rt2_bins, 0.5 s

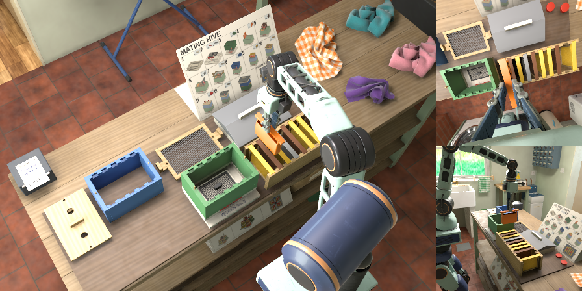R 428 -118 1152, 0 0 -100, 2 -100 0, 17. Base. Camera -152 502 2403, 42 -30 -86, -56 -83 2

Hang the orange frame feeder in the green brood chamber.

0 130 224 125 129 128 128 255 128 128 128
